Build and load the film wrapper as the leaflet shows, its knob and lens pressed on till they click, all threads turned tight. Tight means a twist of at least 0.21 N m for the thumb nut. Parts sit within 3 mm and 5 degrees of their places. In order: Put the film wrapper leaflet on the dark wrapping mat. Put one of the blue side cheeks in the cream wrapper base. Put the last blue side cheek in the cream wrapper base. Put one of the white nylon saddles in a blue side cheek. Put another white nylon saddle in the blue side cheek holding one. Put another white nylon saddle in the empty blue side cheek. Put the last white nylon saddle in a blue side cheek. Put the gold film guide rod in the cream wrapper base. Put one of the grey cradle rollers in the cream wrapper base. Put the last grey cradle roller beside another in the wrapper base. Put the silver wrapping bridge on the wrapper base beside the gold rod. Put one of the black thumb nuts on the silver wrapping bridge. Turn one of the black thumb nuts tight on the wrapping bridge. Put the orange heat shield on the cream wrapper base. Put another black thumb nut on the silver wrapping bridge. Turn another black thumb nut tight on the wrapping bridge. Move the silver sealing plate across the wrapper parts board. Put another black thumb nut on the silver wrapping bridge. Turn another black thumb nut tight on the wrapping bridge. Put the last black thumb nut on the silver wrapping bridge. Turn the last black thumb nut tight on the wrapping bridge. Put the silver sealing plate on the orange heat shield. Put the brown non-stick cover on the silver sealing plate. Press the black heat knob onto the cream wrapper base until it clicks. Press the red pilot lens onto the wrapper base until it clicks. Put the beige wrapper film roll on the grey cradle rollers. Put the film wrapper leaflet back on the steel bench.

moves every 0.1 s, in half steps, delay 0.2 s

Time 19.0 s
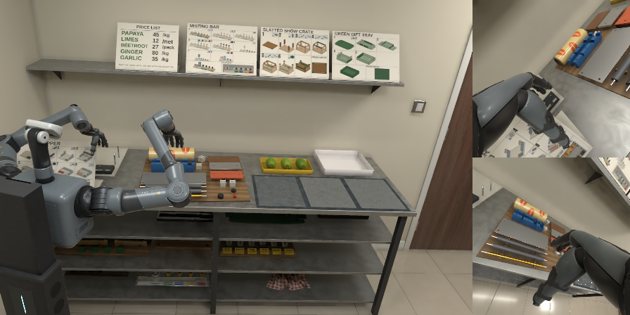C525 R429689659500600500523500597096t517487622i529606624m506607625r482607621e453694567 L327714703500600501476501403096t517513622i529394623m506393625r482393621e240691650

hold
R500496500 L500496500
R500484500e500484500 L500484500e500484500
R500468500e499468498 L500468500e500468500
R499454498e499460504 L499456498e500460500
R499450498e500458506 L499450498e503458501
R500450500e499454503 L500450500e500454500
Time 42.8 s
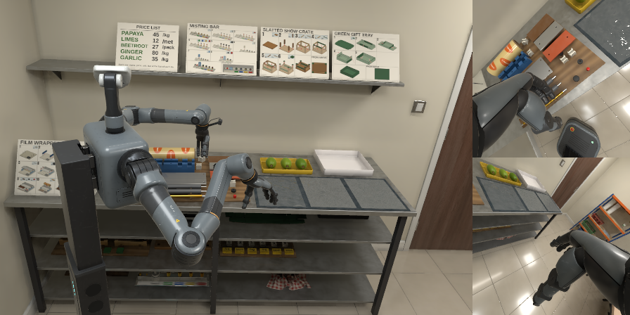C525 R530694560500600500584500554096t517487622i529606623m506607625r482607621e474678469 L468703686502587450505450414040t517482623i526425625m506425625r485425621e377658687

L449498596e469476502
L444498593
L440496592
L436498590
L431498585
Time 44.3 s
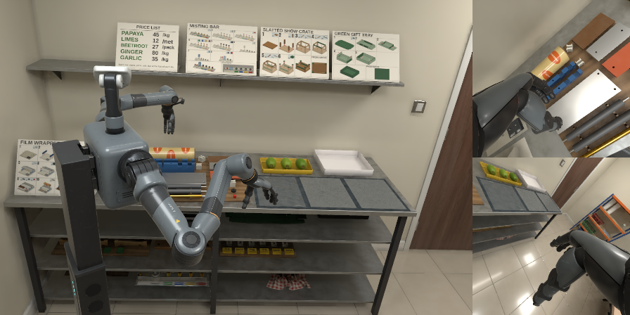C525 R530694561500600500584500554096t517487622i529606623m506607625r482607621e474679469 L412702753502587450505450414040t517482623i526425625m506425625r485425621e353646685

L395498529
L393496525
L392496518
L391496512
L390498506500500500500
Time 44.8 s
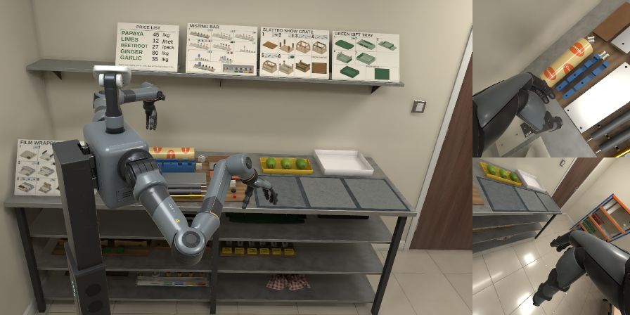C525 R530694560500600500584500554096t517487622i529606623m506607625r482607621e474679469 L384701762502587450505450414040t517482623i526425625m506425625r485425621e347641682

L391498502
L391496498
L400496495
L438498495
L478498497
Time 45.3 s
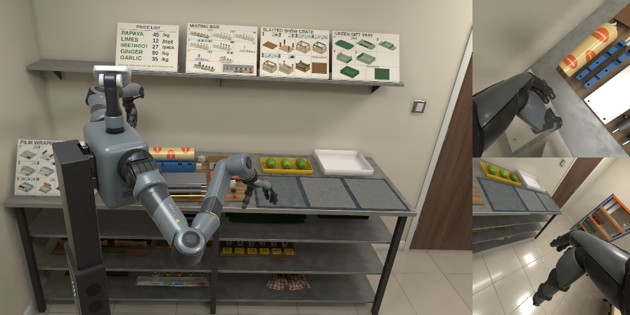C525 R530694560500600500584500554096t517487622i529606623m506607625r482607621e474679469 L354701764503587450505450414040t517482623i526425625m506425625r485425621e341636679

hold
hold
hold
hold
L483502493
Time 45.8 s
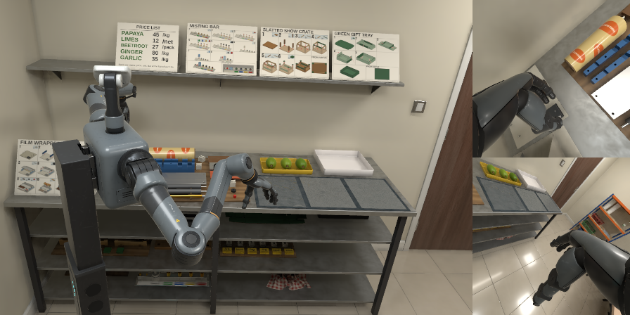C525 R530694561500600500584500554096t517487622i529606623m506607625r482607621e474679469 L346701764502587450505450413040t517482623i526425625m506425625r485425621e340634678

L466500485
L447498476
L430496467
L415496461
L405496458
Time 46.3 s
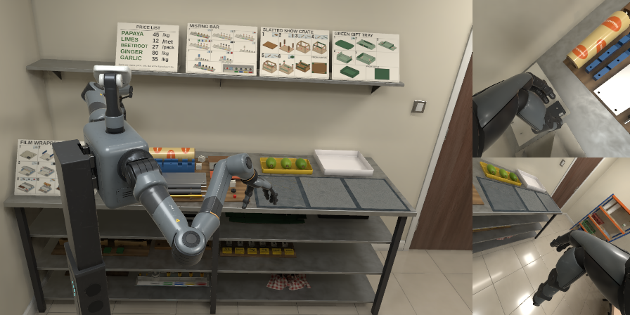C525 R530694561500600500584500554096t517487622i529606623m506607625r482607621e474678469 L339701761502587450505450414040t517482623i526425625m506425625r485425621e338630676

L401498457500498500500
L401498457
L401496457
L407498458
L422498464
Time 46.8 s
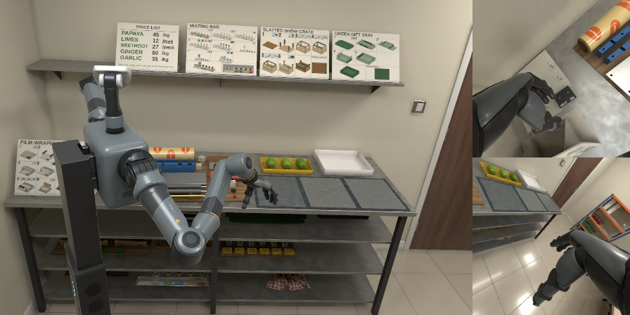C525 R530694560500600500584500554096t517487622i529606623m506607625r482607621e474679469 L314700750503587450505450413040t517482623i526425625m506425625r485425621e338621672

L439498473
L447498476500500500500
L457500479
L475500488
hold
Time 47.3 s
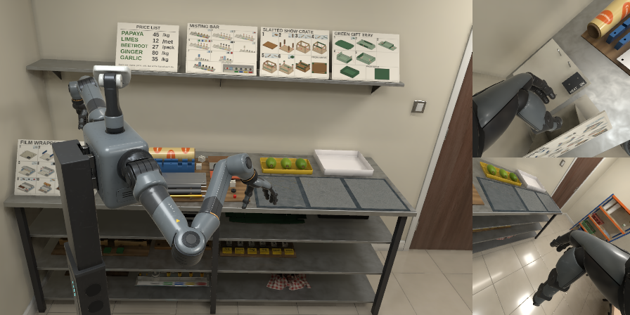C525 R530694560500600500584500554096t517487622i529606623m506607625r482607621e474679469 L293700742503587451505451413040t517482623i526425625m506425625r485425621e335623671

hold
hold
hold
hold
L502500500
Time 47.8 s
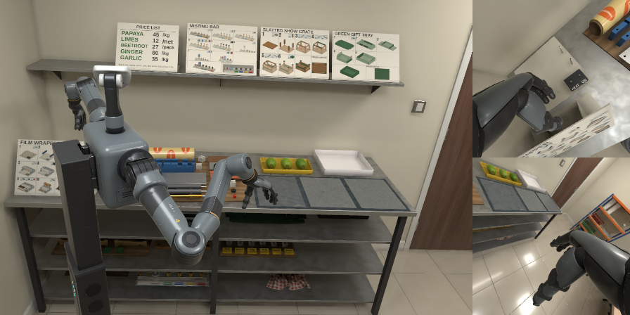C525 R530694561500600500584500554096t517487622i529606623m506607625r482607621e474679469 L290700740503587450505450413040t517482623i526425625m506425625r485425621e334624671

R500500502 L504500501 B500500502
R499500504 L506500503500502500500 B500500504
R501500506500498500500 L506500503 B501500506
R501500508 L506500503 B501500508
R499500508 L509500506 B501500509
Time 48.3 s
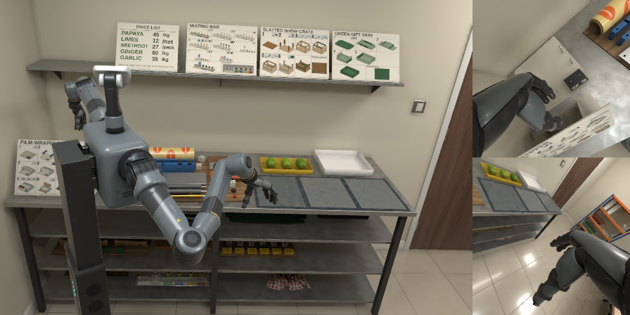C525 R530694562500600500584500555096t517487622i529606623m506607625r482607621e475678470 L290700740503587450505450413040t517482623i526425625m506425625r485425621e333624671

R499500508500498500500 L515500508500502500500 B500500510
L519500509500504500500 B501500511
R499500504 L523500510500504500500 B501500512
R499500504 L526500513500504500500 B501500513
R501500504 L529500516500506500500 B501500514
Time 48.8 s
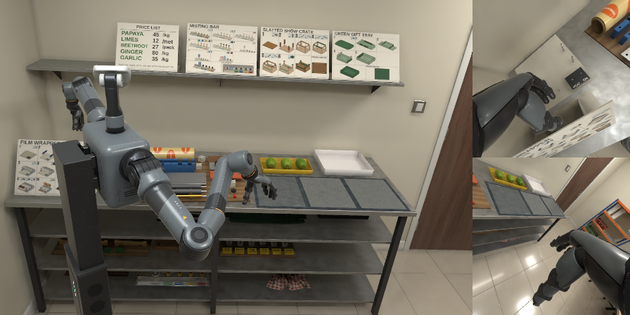C525 R530694569500600500581500559096t517487622i529606623m506607625r482607621e479678474 L288700739503587450507450414040t517482623i526425625m506425625r485425621e330623669

R499500506500498500500 L531500517500506500500 B501500516
R499500506 L535500518500506500500 B501500517
R499500506 L537500519500506498500 B501500518
R499500504 L538500520500506498500 B502500518
R499500504500498500500 L542502521500506500500 B502500519
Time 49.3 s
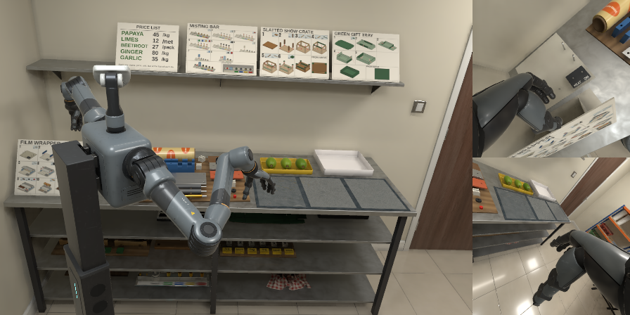C525 R529694579500600500576500565096t517487622i529606623m506607625r482607621e485678481 L286700738504587450507450414040t517482623i526425625m506425625r485425621e325622666

R501500504 L547502525500508500500 B502500520
R501500504 L549500527500508500500 B502500522
R499500504 L549500525500508500500 B502500522
R499500504 L548500526500508500500 B501500523
L552502528500508500500 B501500523
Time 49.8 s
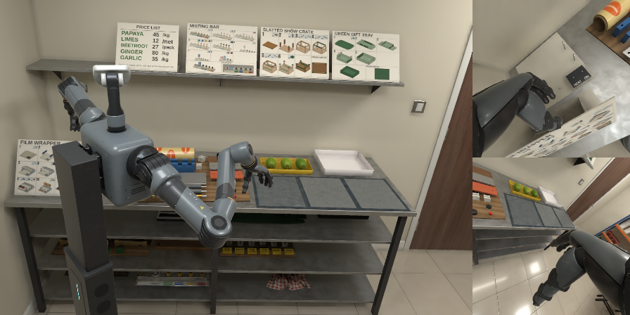C525 R528694592500600500571500571096t517487622i529606623m506607625r482607621e492678490 L285700737504587450508450414040t517482623i526425625m506425625r485425621e319622663

R497498501 L554500528500510500500 B502500524
L558500529500510500500 B502500524
R501500503500498500500 L558500532500510500500 B502500524
R501500503 L560502532501510498500 B502500524
R499500502 L559500531501510498500 B502500525
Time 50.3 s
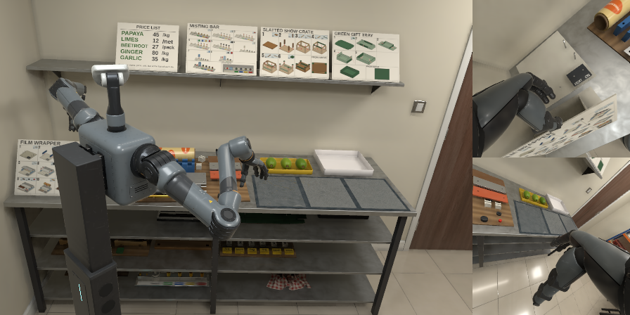C525 R524694605500600500564500577096t517487622i529606623m506607625r482607621e499678501 L284700737504587450508450414040t517482623i526425625m506425625r485425621e311623658

L558500532500510500500 B502500525
L557500533500510500500 B502500525
R500500500 L560502531500510500500 B502500525
L560500532500510500500 B502500525
L560500532500510500500 B502500524
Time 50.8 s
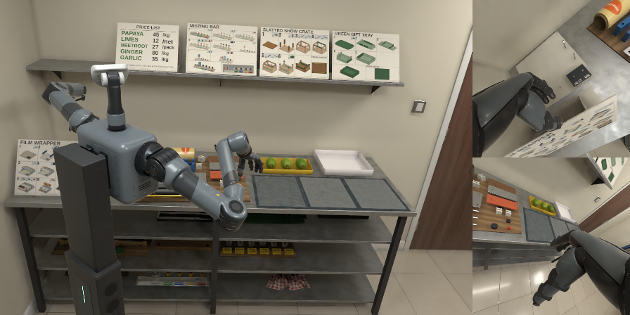C525 R520694619500600500556500583096t517487622i529606623m506607625r482607621e505678512 L284700737504587450508450414040t517482623i526425625m506425625r485425621e304627655

R501500498 L559500533500510500500 B502500523
L560500532500510500500 B502500523
L559502531500508500500 B502500523
R501500498 L557500531501508498500e514510522 B502500523
L556500529501510498500 B502500522
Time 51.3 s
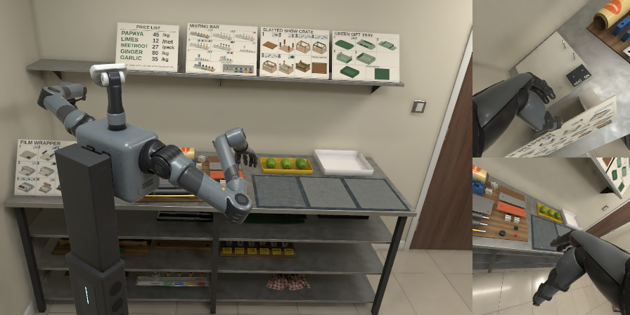C525 R515694631500600500548500588096t517487622i529606623m506607625r482607621e509678524 L285700737504587450508450414040t517482623i526425625m506425625r485425621e299632653

R501500498 L555500530500510500500 B502500521
R502500497500502500500 L554502528500508500500 B501500520
R502500497 L551500529500508500500 B501500520
R501498496 L549500526500508500500 B502500519
R501498496 L547500525500508500500 B502500518
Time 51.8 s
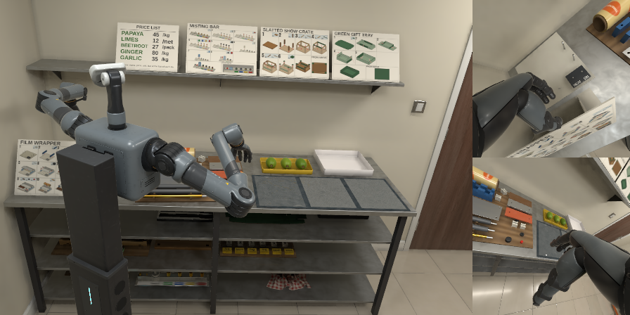C525 R509694642500600500542500591096t517487622i529606623m506607625r482607621e512678534 L286700738504587450508450414040t517482623i526425625m506425625r485425621e296636652

R503500497 L548500527500508500500 B501500516
R504502495500502500500 L546500524500508500500 B501500515
R504500493 L541500520500508500500 B501500514
L538500518500506500500 B501500514
R503500497 L535498518500504500500 B501500512
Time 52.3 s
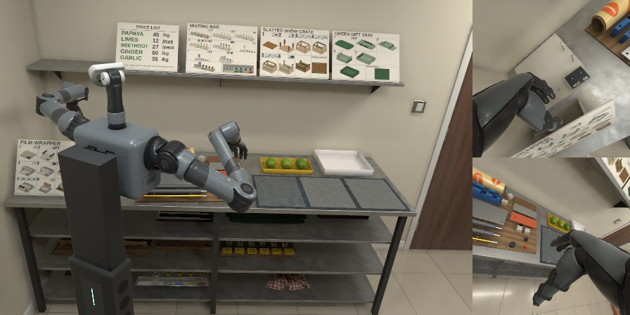C525 R505694649500600500537500593096t517487622i529606623m506607625r482607621e514678542 L288700739503587450506450414040t517482623i526425625m506425625r485425621e294639652

R503500497 L532500519500504500500 B501500511
R504500496500502500500 L530502518500506500500 B501500509
R506500494 L528500514500506500500 B501500508
R504500493 L526500511500504500500 B500500506
R504500493 L520498509 B500500505
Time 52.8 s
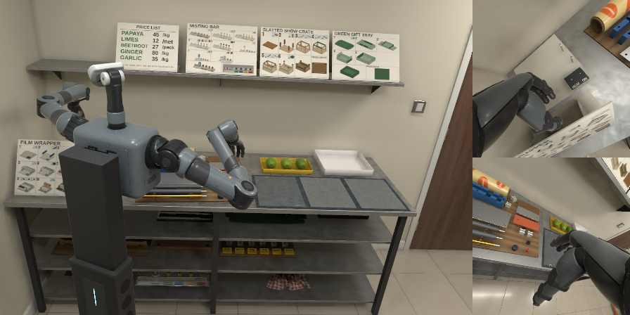C525 R502694653500600500534500594096t517487622i529606623m506607625r482607621e514678546 L289700740503587450506450414040t517482623i526425625m506425625r485425621e295642653

R504498493500502500500 L516498507501502499500 B500500504
R503498494 L513500507
R503500497 L510502507500502500500
R504502496500502500500 L507500504
R506502494 L508500503500502500500
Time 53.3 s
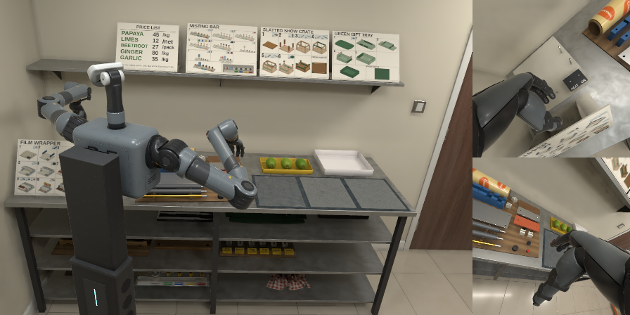C525 R502694653500600500533500594096t517487622i529606623m506607625r482607621e514678547 L291700741503587451505450413040t517482623i526425625m506425625r485425621e295643653

hold
hold
hold
R499498501
hold
hold
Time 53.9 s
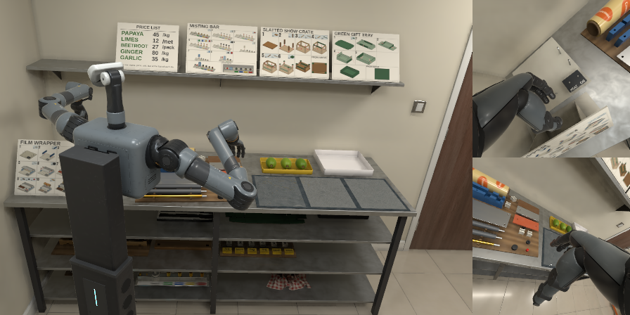C525 R503694652500600500534500594096t517487622i529606623m506607625r482607621e514679546 L293700741502587450504450413040t517482623i526425625m506425625r485425621e296643654

hold
hold
Le497522500
Re500500500 Le500534500
L500500500e503536500
Le506536503
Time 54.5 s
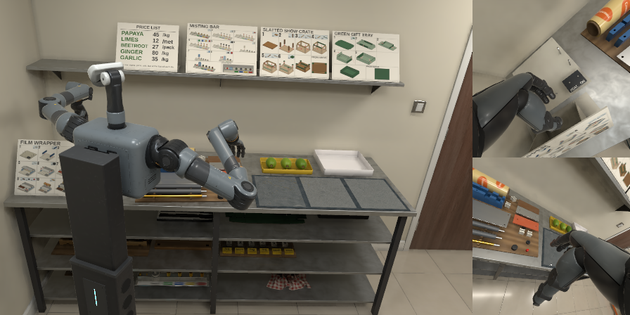C525 R503694652500600500534500594096t517487622i529606623m506607625r482607621e514679546 L293700741502587451504451413040t517482623i526425625m506425625r485425621e296645654

Le508540506
Le510538502
Le513536507
Le517536509
Le521536510
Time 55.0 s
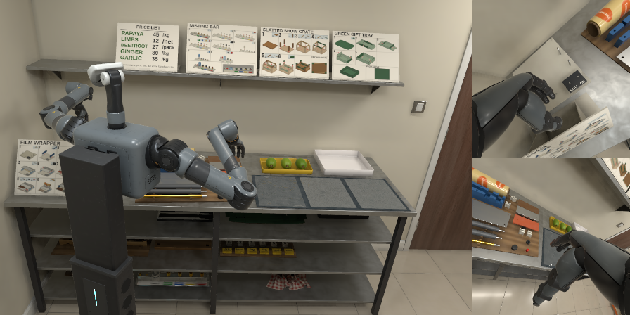C525 R503694652500600500534500594096t517487622i529606623m506607625r482607621e514679546 L293700741503587451504450413040t517482623i526425625m506425625r485425621e297655655

Le524534510
Le524530510
hold
hold
hold
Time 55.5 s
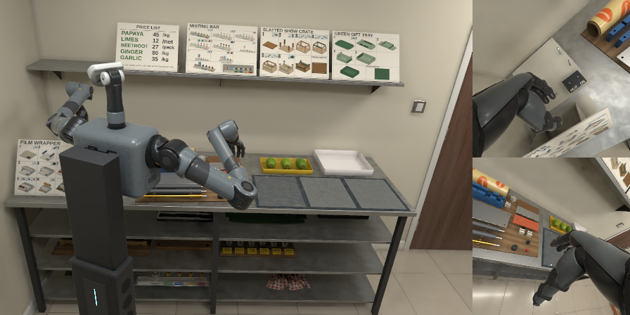C525 R503694652500600500534500594096t517487622i529606623m506607625r482607621e514679546 L293700741503587451504450413040t517482623i526425625m506425625r485425621e303664657

hold
L486500491503500500500
L471502484507500502500
L451504473511500500500
L434504464514500500500
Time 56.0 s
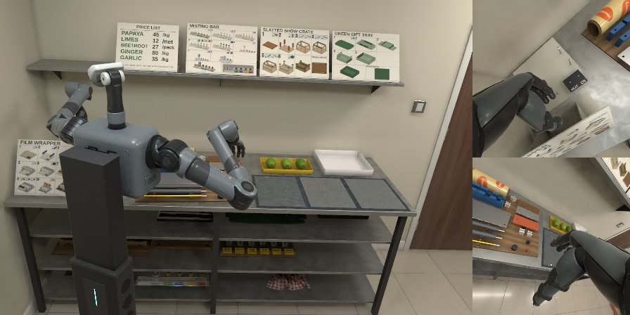C525 R503694653500600500534500594096t517487622i529606623m506607625r482607621e514679546 L291700740502587452504452413040t517482623i526425625m506425625r485425621e302665657

L421504457514500500500
L419508454514498500500
L426514458513498502500
L440520467508500500500
L459520478
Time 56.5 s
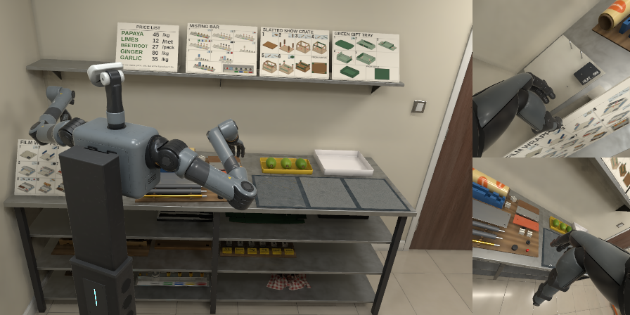C525 R503694652500600500534500594096t517487622i529606623m506607625r482607621e514679546 L271703730502593463505463407040t517482623i526425625m506425625r485425621e289669642

L476518487
L489510494
hold
hold
hold
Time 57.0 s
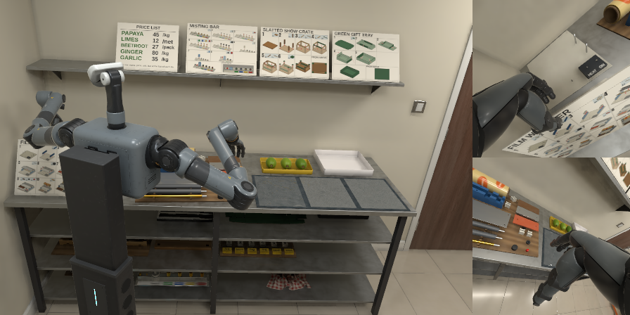C525 R503694652500600500534500594096t517487622i529606623m506607625r482607621e514679546 L263707726502594466505466406040t517482623i526425625m506425625r485425621e286671636

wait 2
L500510497
L502520493
L503528489
L503530486501502501500
L503532486
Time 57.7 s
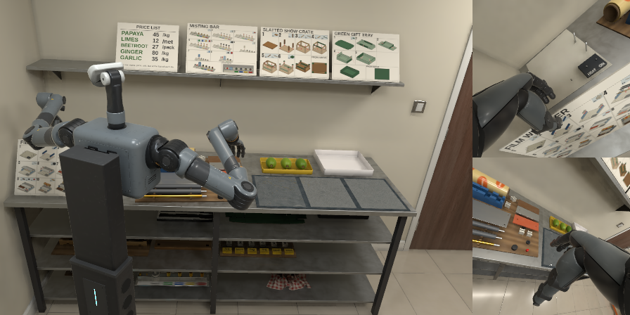C525 R503694652500600500534500594096t517487622i529606623m506607625r482607621e514679546 L263709725502594466505466406040t517482623i526425625m506425625r485425621e286672635

L503528486
L503524489501500499500
L502520493
L501510496
hold
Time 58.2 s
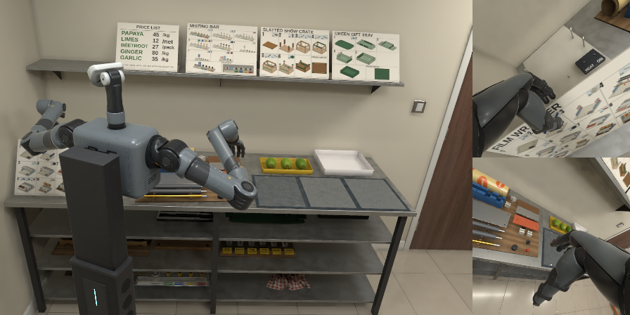C525 R503694652500600500534500594096t517487622i529606623m506607625r482607621e514679546 L264717722502594467505467406040t517482623i526425625m506425625r485425621e285676630

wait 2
Lt500495500i500505500m500505500r500505500
hold
Lm500505500r500505500
Lt500496500i500505500m500505500r500505500
Li500505500m500505500r500505500
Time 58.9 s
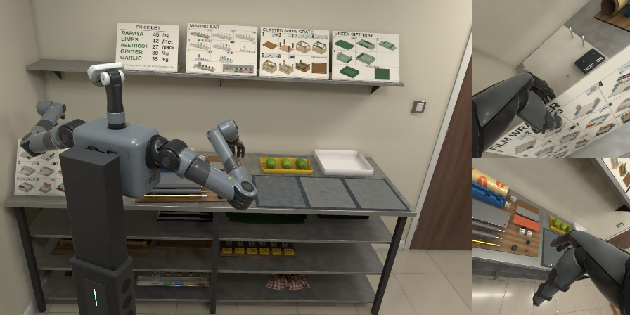C525 R503694652500600500534500594096t517487622i529606623m506607625r482607621e514679546 L264718722502594467504467406034t517479623i526428625m506428625r485428621e285677629

Lt500497500i500505500m500505500r500505500
Lt500496500i500505500m500505500r500505500
Li500505500m500505500r500505500
Lt500496500i500505500m500505500r500505500
Lt500496500i500505500m500505500r500505500
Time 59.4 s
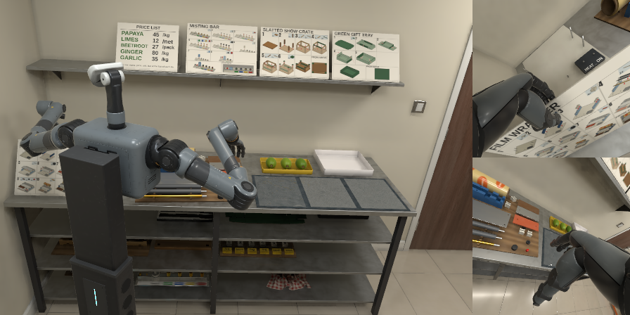C525 R503694652500600500534500594096t517487622i529606623m506607625r482607621e514679546 L264718722502594467504467406023t517474623i525435625m506435625r486435621e285677629

Lt500496500i500505500m500505500r500506500
Lt499496500i500505500m500505500r500506500
Lt499496500i499505500m500505500r501506500
Lt500495500i499506500m500505500r500505500
Lt500495500m500505500
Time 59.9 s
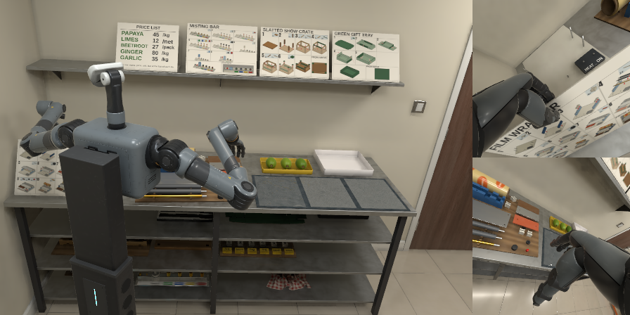C525 R503694652500600500534500594096t517487622i529606623m506607625r482607621e514679546 L264718722502594467504467406009t517469624i524443625m506443625r487444621e285677629

Lt500495500r500501499
Lt501495499i500504499m500502499r500502499
Lt502482493i499511495m500505496r500504498
Lt504471487i499517492m500508495
Lt504469484i499518490m500509494r500505498
Lt505469485i498519491m500510495
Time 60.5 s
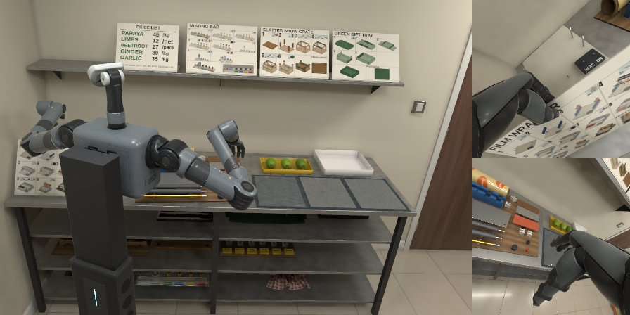C525 R503694652500600500534500594096t517487622i529606623m506607625r482607621e514679546 L264718722502594467504467406000t517463623i524449625m506448624r487448621e285677629

L500496494r500505498
L502490482503500500500
L503484472506500500500
L503480466506500500500
L502478465506500500500
L503480463506500500500
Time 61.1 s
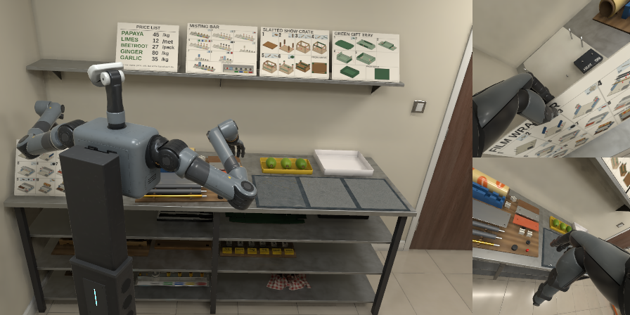C525 R503694653500600500534500594096t517487622i529606623m506607625r482607621e514679546 L264716717502595470504469405000t516462623i524449625m506449624r487448621e283678624

L505480462504500501500
L503478460504500501500
L503474460506500500500
L506470466
L510464476503500500500
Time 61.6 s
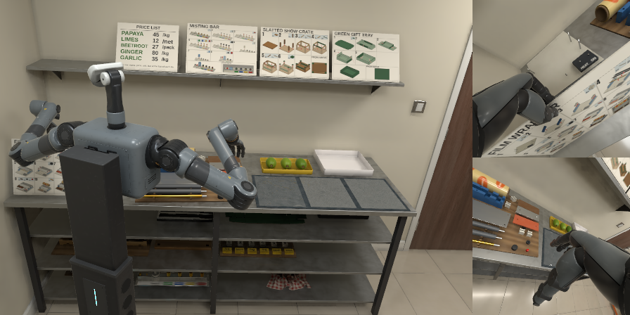C525 R503694653500600500534500594096t517487622i529606623m506607625r482607621e514679546 L265711707501597475504475403000t517462623i524449625m506449624r487449621e281681612

L511460489
L513460499
L513466502
L507478502
hold
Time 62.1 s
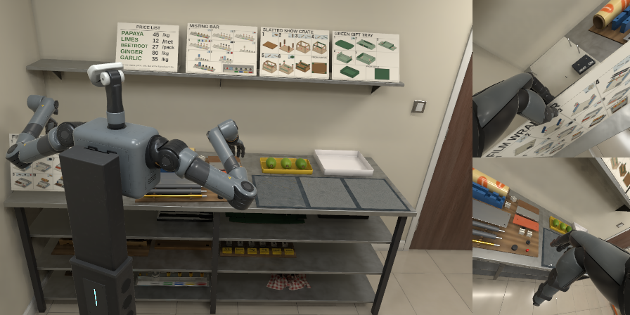C525 R503694652500600500534500594096t517487622i529606623m506607625r482607621e514679546 L267701703501597478504478403000t517462623i524449625m506449624r487450620e280681608

hold
hold
L501496499
hold
hold
